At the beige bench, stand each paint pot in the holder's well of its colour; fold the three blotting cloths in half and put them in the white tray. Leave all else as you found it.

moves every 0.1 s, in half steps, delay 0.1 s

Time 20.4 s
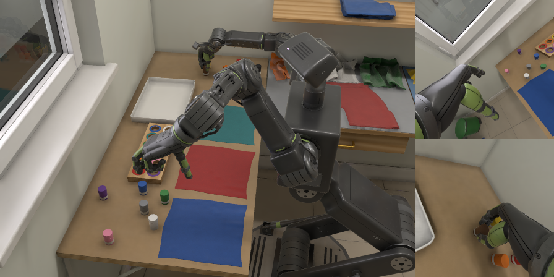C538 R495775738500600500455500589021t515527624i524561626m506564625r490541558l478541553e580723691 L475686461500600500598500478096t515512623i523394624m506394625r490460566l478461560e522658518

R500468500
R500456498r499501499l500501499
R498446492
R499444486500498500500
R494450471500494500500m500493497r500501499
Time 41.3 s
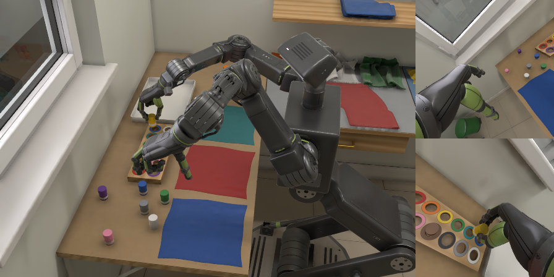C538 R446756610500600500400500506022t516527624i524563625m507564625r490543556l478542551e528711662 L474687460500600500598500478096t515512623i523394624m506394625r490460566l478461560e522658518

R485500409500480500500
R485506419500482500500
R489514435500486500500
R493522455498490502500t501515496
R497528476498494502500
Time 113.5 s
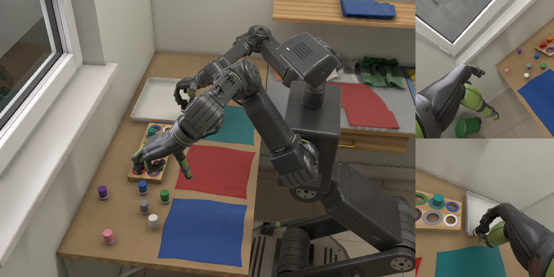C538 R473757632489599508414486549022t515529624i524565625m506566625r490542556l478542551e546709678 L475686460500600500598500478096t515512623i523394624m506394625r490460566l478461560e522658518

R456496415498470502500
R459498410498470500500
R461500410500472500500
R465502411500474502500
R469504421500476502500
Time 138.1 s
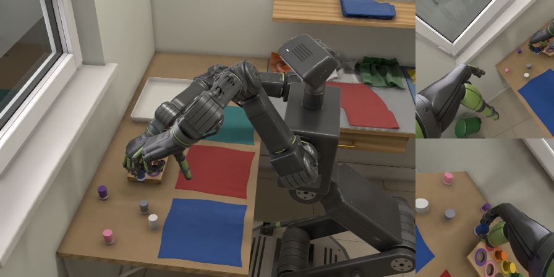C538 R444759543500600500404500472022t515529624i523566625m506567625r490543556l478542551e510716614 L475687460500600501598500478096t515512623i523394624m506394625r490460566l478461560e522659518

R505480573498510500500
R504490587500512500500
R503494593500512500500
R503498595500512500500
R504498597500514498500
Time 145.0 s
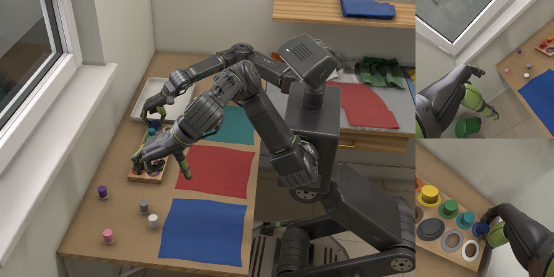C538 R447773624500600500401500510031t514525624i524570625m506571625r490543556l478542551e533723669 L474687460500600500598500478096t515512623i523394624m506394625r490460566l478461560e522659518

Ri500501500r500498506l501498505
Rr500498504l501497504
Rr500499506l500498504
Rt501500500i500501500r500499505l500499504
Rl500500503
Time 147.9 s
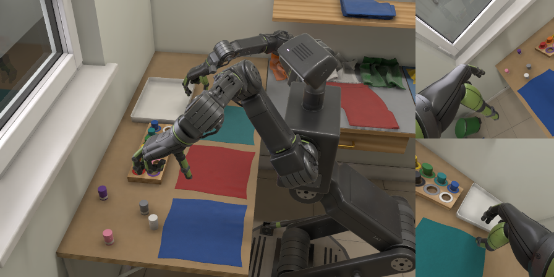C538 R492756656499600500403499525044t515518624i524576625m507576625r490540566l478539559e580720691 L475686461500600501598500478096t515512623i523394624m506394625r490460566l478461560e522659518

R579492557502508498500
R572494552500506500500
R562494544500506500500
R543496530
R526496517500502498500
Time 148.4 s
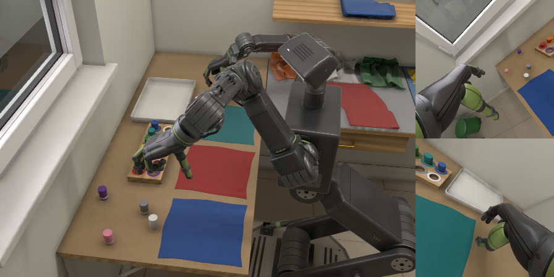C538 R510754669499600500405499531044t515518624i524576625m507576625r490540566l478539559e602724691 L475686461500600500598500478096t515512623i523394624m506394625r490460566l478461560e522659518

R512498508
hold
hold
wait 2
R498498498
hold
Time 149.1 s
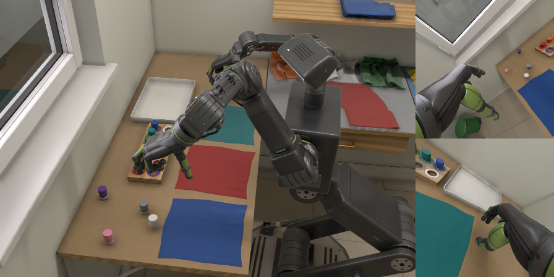C538 R511754670500600500405500531044t515518624i524576625m507576625r490540566l478539559e604724690 L475686461500600500598500478096t515512623i523394624m506394625r490460566l478461560e522659518

R498500498
hold
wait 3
L499498496500498500500
L500498492500496500500
L501496487502492502500
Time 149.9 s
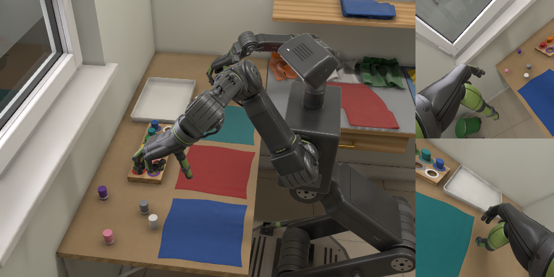C538 R511755670500600500405500531044t515518624i524576625m507576625r490540566l478539559e604724691 L475686460500600500598500479096t515512623i523394624m506394625r490460566l478461560e522659518

L503494485502488502500e489500498
L506490480502486502500e485504497
L505490476502484502500e485506495
L506488472503480504500e486508493
L508484470501476504500e486510493
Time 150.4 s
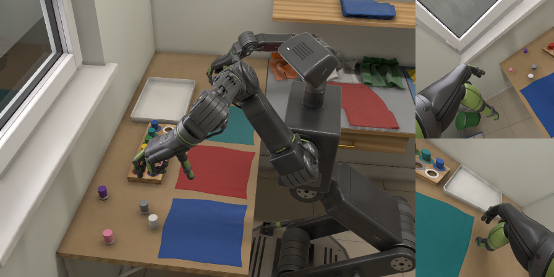C538 R511755670500600500405500531044t515518624i524576625m507576625r490540566l478539559e604723690 L476684456498600502600502491096t515512623i523394624m506394625r490460566l478461560e519660516

L512482467501474504500e484512491
L511478465501472506500e481514490
L513476465501470506500e480514490
L513474467499468506500e478516490
L515470466498466509500e475518489
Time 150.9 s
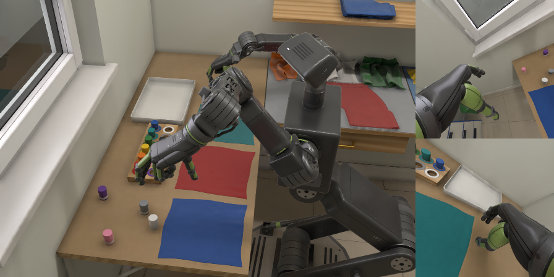C538 R511754670500600500405500531044t515518624i524576625m507576625r490540566l478539559e604724690 L479678447493600502598507518096t515512623i523394624m506394625r490460566l478461560e514663513

L515464466498464509500e475520487
L516460470496464509500e474522485
L515458474494464509500e474524485
L512454479492464510500e472528483
L509452484490464512500e472528483
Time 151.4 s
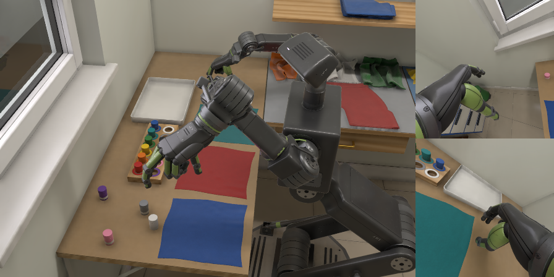C538 R511755670500600500405500531044t515518624i524576625m507576625r490540566l478539559e604724690 L483669440485599495588515546096t515512623i523394624m506394625r490460566l478461560e508668510

L506448491488466513500e472530483
L502448500486466511500e472532483
L495448507484468511500e472534483
L489448517482470512500e474536481
L481450524480472510500e474538481
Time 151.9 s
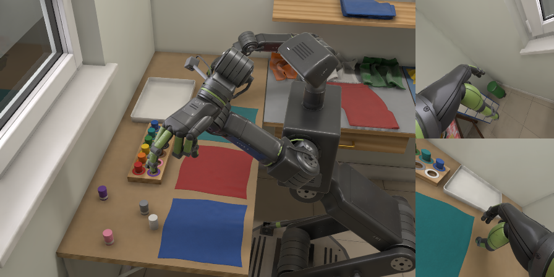C538 R511755670500600500405500531044t515518624i524576625m507576625r490540566l478539559e604724690 L483654438478594476564533569096t515512623i523394624m506394625r490460566l478461560e499678505

L470456535477476509500e474542481
L460462543475478509500e474544481
L449472549475480507500e476546481
L440482555473484506500e477548478
L431494559472488504500e480550473
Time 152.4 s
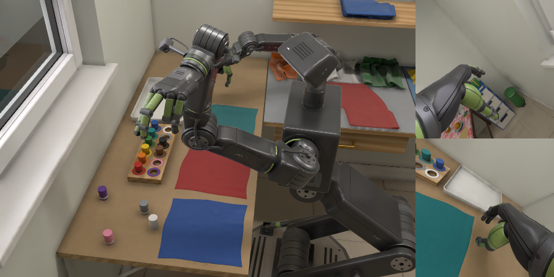C538 R511755670500600500405500531044t515518624i524576625m507576625r490540566l478539559e604723690 L475644447479586453546551572096t515512623i523394624m506394625r490460566l478461560e494687501

L422506559472492504500e482550473
L413514553471502506500e486550462
L411518543471516506500e493546448
L421516533473530506500e500538441
L437510529477540507500e507530437
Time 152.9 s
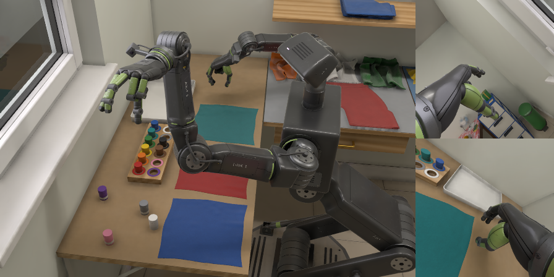C538 R511755670500600500405500531044t515518624i524576625m507576625r490540566l478539559e604724690 L453645462476568431542572556096t515512623i523394624m506394625r490460566l478461560e489700491

R502496498 L451504531480544504500e514518438
L463502536482546502500e518514439
L471504547482548500500e522508440
L475512558483548497500e525502444
L475524566484546493500e528496447
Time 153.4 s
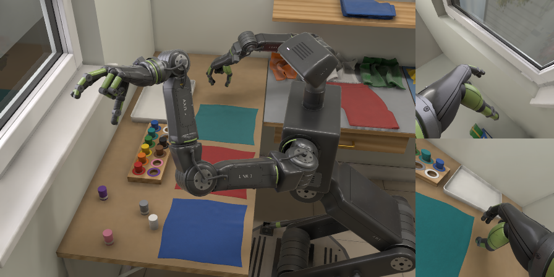C538 R511754670500600500405500531044t515518624i524576625m507576625r490540566l478539559e604724690 L438647472448554433555580522096t515512623i523394624m506394625r490460566l478461560e493706475

L474536571487540486500e528488455
L472546563490530482500e526480466
L473550548494520481500e525472474
L476550534498510482500e521472483
L477550519500504482500e520476486
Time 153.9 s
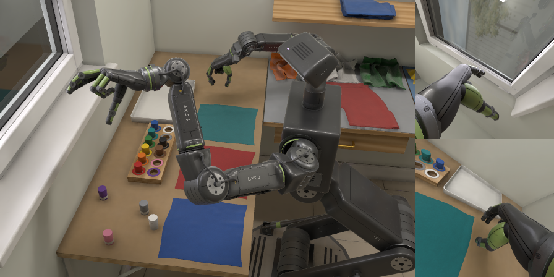C538 R511755670500600500405500531044t515518624i524576625m507576625r490540566l478539559e604724690 L429660490438556445570572494096t515512623i523394624m506394625r490460566l478461560e500701464

L479552508502502481500e518478488
L483554497503498483500e518480488
L485554489505496483500e518484486
L487552484507494482500e516482489
L490552480507494482500e518482488
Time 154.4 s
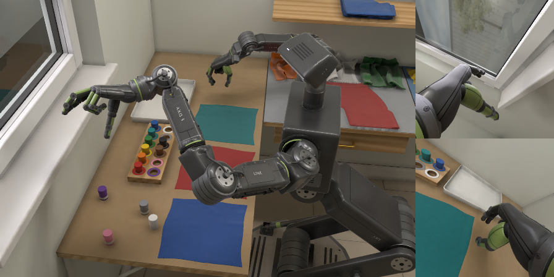C538 R511754670500600500405500531044t515518624i524576625m507576625r490540566l478539559e604724690 L424674491447566446580560495096t515512623i523394624m506394625r490460566l478461560e504697461

L493550475507492484500e518486488
L496548472507490486500e514488491
L498544472507490486500e514490491
L498542472508492488500e512490491
L501538473508490490500e512492491
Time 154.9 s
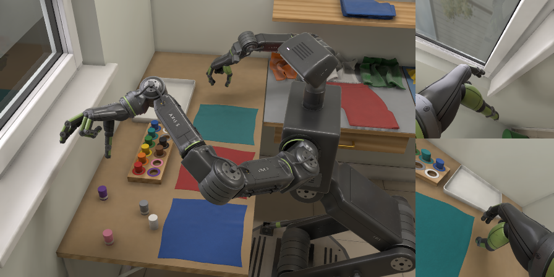C538 R511754670500600500405500531044t515518624i524576625m507576625r490540566l478539559e604724690 L422688485462576447587548505096t515512623i523394624m506394625r490460566l478461560e508693459

L503534473506490491500e511492494
L503530475506492491500e511494494
L503526477507492493500e509494494
L504522479505492493500e509494494
L505520483505494495500e505496497
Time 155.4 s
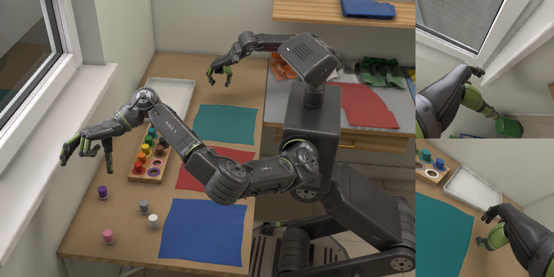C538 R511754670500600500405500531044t515518624i524576625m507576625r490540566l478539559e604724690 L423699478474582450590539516096t515512623i523394624m506394625r490460566l478461560e512691456

L503514487504496497500e505498497
L502510489502496498500e504498497
L503506493502498498500
L501502496
hold
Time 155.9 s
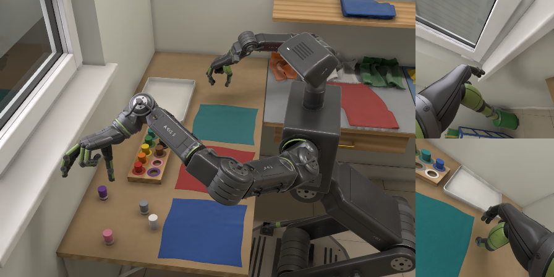C538 R511754670500600500405500531044t515518624i524576625m507576625r490540566l478539559e604723690 L424702475478584451591536520096t515512623i523394624m506394625r490460566l478461560e513690456

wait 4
L502498500
hold
hold
hold
L502506502504500497500t500489501i500515501m500512500
L503516504505502497500
L504534507511506494500t500487501i500512500m500512500
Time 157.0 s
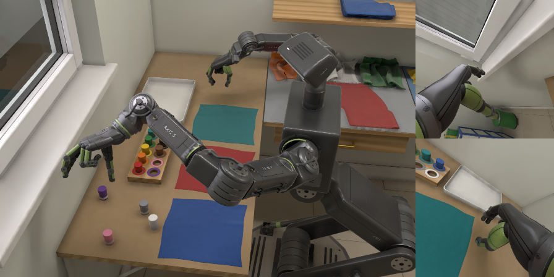C538 R511754670500600500405500531044t515518624i524576625m507576625r490540566l478539559e604723690 L424703475479585452592535521088t515506624i523404626m506401625r490460566l478461560e513691455

L506550511514510491500t500488500i501511500m500512500
L509564512520512488500t500488500i501512500m500512500
L510572516523514485500t500489500i500510500m500512500
L508578519525514485500t500496500m500505500e510528478
L508578519525514485500t500497500m500505500
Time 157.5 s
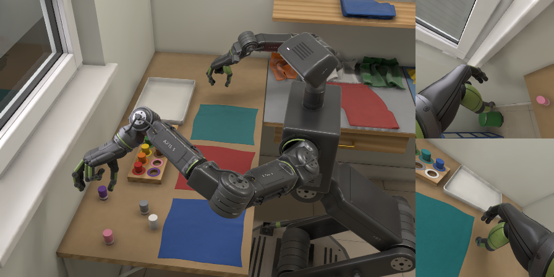C538 R511754670500600500405500531044t515518624i524576625m507576625r490540566l478539559e604723690 L426717479483593466596523516055t515489624i524421625m506418625r490460566l478461560e513697451

L510580518525514485500t500497500
L510580518523516485500t500496500
L508578517523516485500t500496500i500503500m500502500r500500499
L505574515522512487500t500500499i500501500m500501500
L502570512518510490500t499500500m500499500r500499500
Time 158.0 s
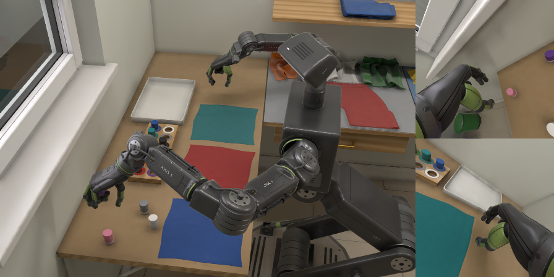C538 R511754670500600500405500531044t515518624i524576625m507576625r490540566l478539559e604723690 L428739485494599489600507506046t515484625i524423626m506423625r490460566l478461560e515706446

L500566510515508493500t500501500i500499500m500499500e501514496
L495558505t500499500i500499500e500510498
L492550502504502497500t500499500
L492544500
L492534500500500500500
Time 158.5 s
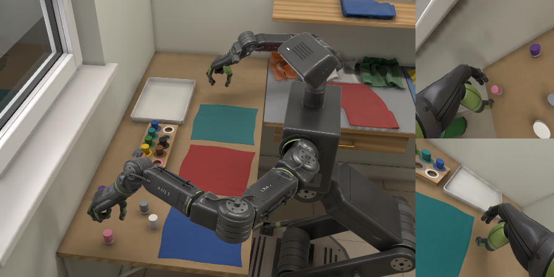C538 R511754670500600500405500531044t515518624i524576625m507576625r490540566l478539559e604724690 L427758487501600500600499500046t515484624i524423626m506423625r490459566l478461560e515712445

L494524499
L496514501
L498506500
hold
hold
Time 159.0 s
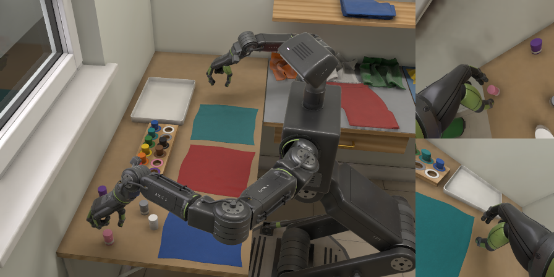C538 R511754670500600500405500531044t515518624i524576625m507576625r490540566l478539559e604724690 L426763488500600500600500500045t515483624i524423626m506423625r490459566l478461560e514713445

hold
L498502498
L493506497
L489516496
L487524497
L487528497
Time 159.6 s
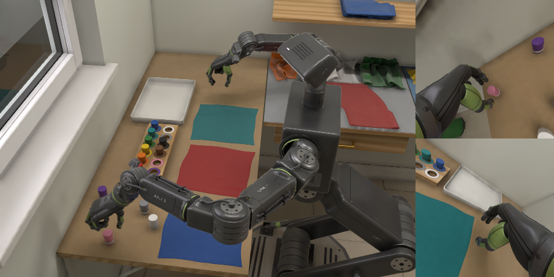C538 R511754670500600500405500531044t515518624i524576625m507576625r490540566l478539559e604724690 L424766487500600500600500500045t515483624i524423626m506423625r490459566l478461560e512714446

L491528498
L496526499
L500524500
L502516500
L502510500
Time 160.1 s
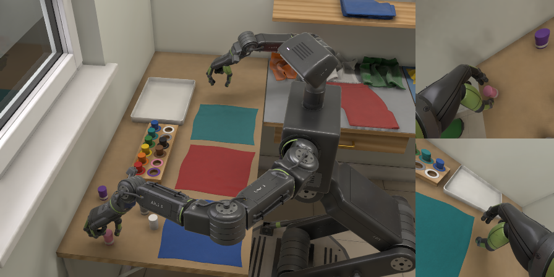C538 R511754670500600500405500531044t515518624i524576625m507576625r490540566l478539559e604724690 L422773487500600500600500500045t515483624i524423626m506423625r490459566l478461560e511716447

hold
L500500500
hold
hold
Lt500495500i500505500m500505500
hold
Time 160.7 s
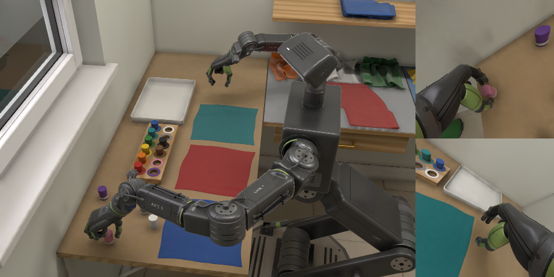C538 R511754670500600500405500531044t515518624i524576625m507576625r490540566l478539559e604724690 L422774487500600500600500500043t515482624i524424626m506424625r490459566l478461560e511716447

Li500505500m500505500
Lt500496500i500505500m500505500
Li500505500m500505500
Lt500496500i500506500m500505500
Lt500496500i500506500m500505500
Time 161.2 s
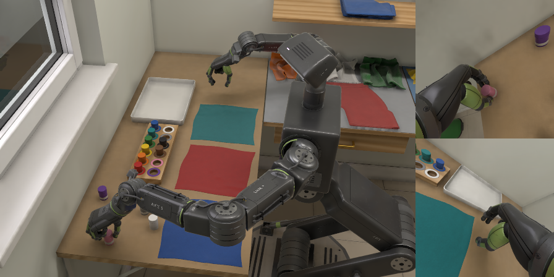C538 R511754670500600500405500531044t515518624i524576625m507576625r490540566l478539559e604724690 L422774487500600500600500500028t515476624i524433626m506432625r490459566l478461560e511716447

Lt500496500i500506500m500505500
Lt500501500i500501500m500505500
Lt500501500m500505500
Lt500497499i500503499m500501499
Lt501490499i499506499m500501499r500500499l501500499
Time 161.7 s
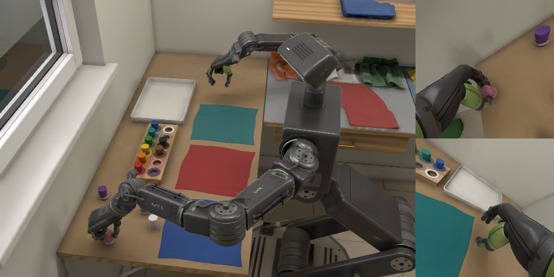C538 R511754670500600500405500531044t515518624i524576625m507576625r490540566l478539559e604724690 L422774487500600500600500500025t515477625i524436626m506438626r490459566l478461560e511716447

Lt501488498m500502499r500500497l501500497
Li499506498m500504498
Lt501489497i499507498m500505498r500500497l501500497
Lr500500497
Lt501488497i499507498l501500498
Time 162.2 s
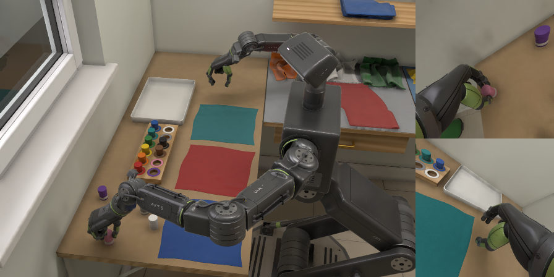C538 R511754670500600500405500531044t515518624i524576625m507576625r490540566l478539559e604724690 L422774487500600500600500500022t515474624i524436626m506438625r490460562l479461556e511716447

Li499508498r500500497l500500498
Ll500500498
Lt502487497r500499497l500500498
L502490500m500505498l500499498
L502482500r500499498
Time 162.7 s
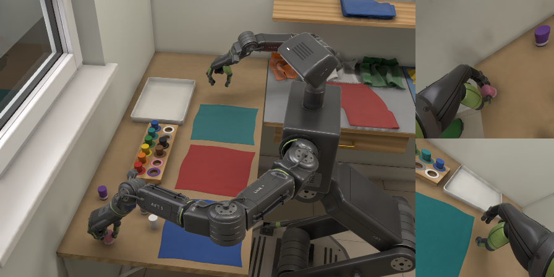C538 R511754670500600500405500531044t515518624i524576625m507576625r490540566l478539559e604724690 L422774487500600500600500500022t514474624i524437626m506438625r490459558l479461553e511716447

L500466500r500499498l500499499
L500454500t502486497i498509497l500499499
L502442502r500499499l500499499e504476501
L504438507500502500500r499499499l500499499
L508444521500506500500t503485496m500506498r499499499
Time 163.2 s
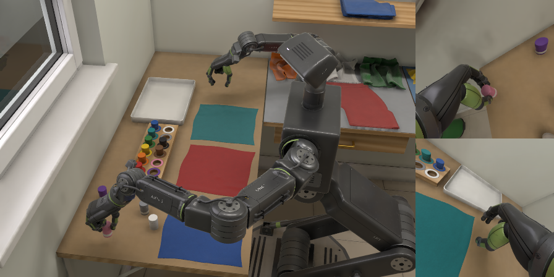C538 R511754670500600500405500531044t515518624i524576625m507576625r490540566l478539559e604724690 L423761487500600500600500500022t514474624i524437626m506438625r490458556l478459551e512712447

L514456538500512500500
L520474559500516500500r500499500
L526486576500520500500
L531494590500524500500
L534498593500526500500e482488520
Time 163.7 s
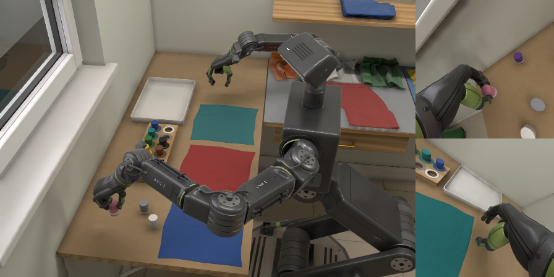C538 R511754670500600500405500531044t515518624i524576625m507576625r490540566l478539559e604724690 L429755504500600500599500484022t515474624i524437626m507438625r490457556l478458551e510709449

L534500595500526500500e482484522
L534498593502526500500e477488527
L533498591502526500500e475490530
L534498593500526500500e474488534
L534500595500526500500e471490539
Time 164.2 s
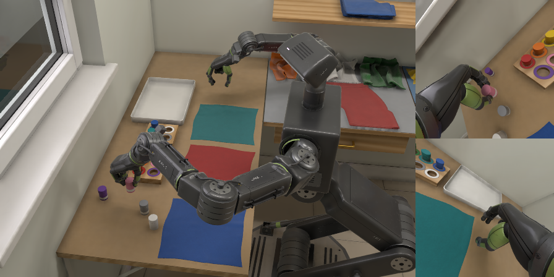C538 R511754670500600500405500531044t515518624i524576625m507576625r490540566l478539559e604724690 L438755529500600500592500460022t515474624i524437626m507438625r490457556l478458551e504706457

L534498593502524500500e472490541
L534498593502524500500e470490545
L534498593502526500500e471492549
L534498593500526500500e472492553
L533500589500524500500e473494555
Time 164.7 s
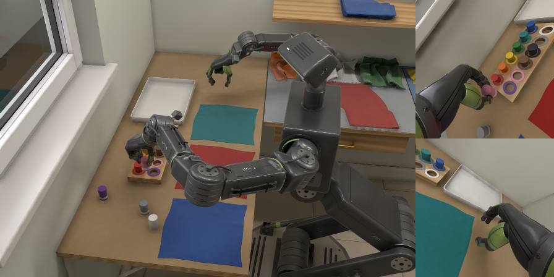C538 R511755670500600500405500531044t515518624i524576625m507576625r490540566l478539559e604724690 L447755555500600500580500440021t515474624i524437626m507438625r490457556l478458551e496703470

L529502582502522500500e476496552
L525508570502520500500
L519518551500514500500
L512526530500508500500
L507530513502504500500
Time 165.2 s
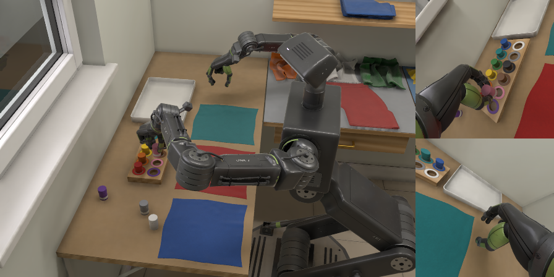C538 R511755670500600500405500531044t515518624i524576625m507576625r490540566l478539559e604724690 L452758571500600500570500429021t515474624i524437626m507438625r490457556l478458551e492703481

L502530502502502502500
L501522496
L501514496
hold
hold
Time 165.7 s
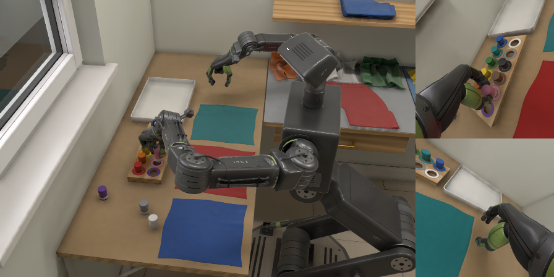C538 R511755670500600500405500531044t515518624i524576625m507576625r490540566l478539559e604724691 L453765572500600500569501428021t515474624i524437626m507438625r490457556l478458551e490707481

hold
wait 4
L497498496
L493500497t501485496m499505498
L491502498
L494504499
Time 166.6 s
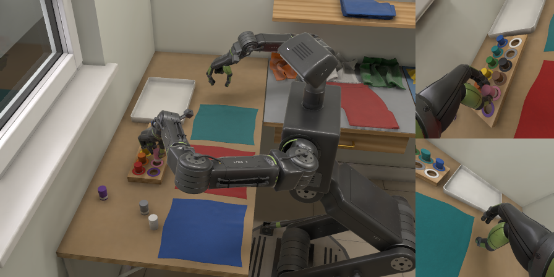C538 R511755670500600500405500531044t515518624i524576625m507576625r490540566l478539559e604724690 L452765572500600500569501428021t515474624i524437626m506438625r490457556l478458551e490707482

L496506499
L497506496
L499508496
L502508498
L502508498
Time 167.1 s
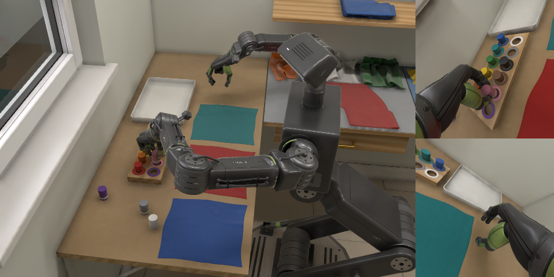C538 R511755670500600500405500531044t515518624i524576625m507576625r490540566l478539559e604724691 L451767572499600500569501428021t515474624i524437626m506438625r490457556l478458551e490709482

L502508498
L502508498
L502508498
L502506498
L502504498
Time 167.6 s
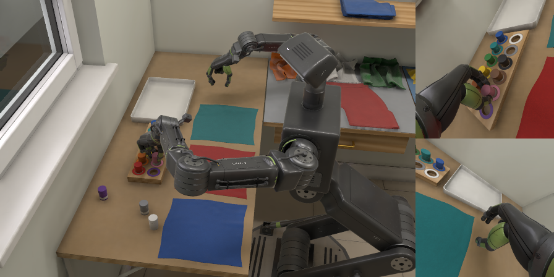C538 R511755670500600500405500531044t515518624i524576625m507576625r490540566l478539559e604724691 L451770572499600500569501428021t515474624i524437626m506438625r490457556l478458551e489710482

L500502498e500494502
hold
L502500498
hold
L502500498
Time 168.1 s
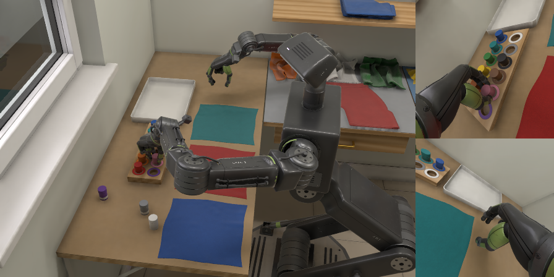C538 R511755670500600500405500531044t515518624i524576625m507576625r490540566l478539559e604724690 L451771572500600500569501428021t515474624i524437626m506438625r490457556l478458551e489709482

hold
hold
Lt501489497i499507498m500504499
L500498498t500496499i500502499m500501499
Lt500501500i500499500m500499500
Lt500503500i500497500m500497500
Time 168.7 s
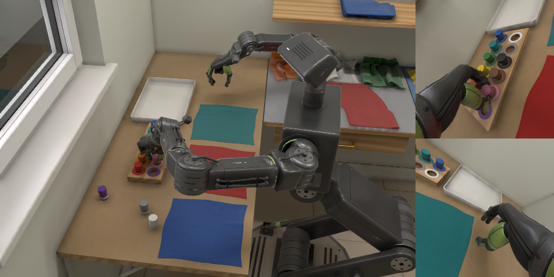C538 R511755670500600500405500531044t515518624i524576625m507576625r490540566l478539559e604724690 L451771572499600500569501428023t514475624i524436626m506437625r490457556l478458551e489710482

Lt500505500i500495500m500495500
Lt501505500i500492500m500492500r500502503l500501504
Lt501501500i500495500r500501503l500501503
Lr500502507l501502505
Lt500498500r500500504l501500503
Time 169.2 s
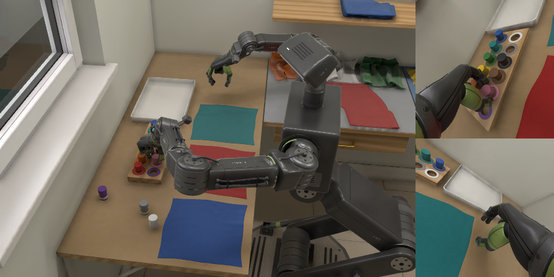C538 R511755670500600500405500531044t515518624i524576625m507576625r490540566l478539559e604724690 L451771572500600500569501428036t515479624i524428626m506429625r490458559l478460554e489710482

Lr500500504l500500503
Lr500500502l500500503
Lr500500502l500500502
hold
Lt500504500i500496500m500496500r500501501l501500501
L502492498r500501501
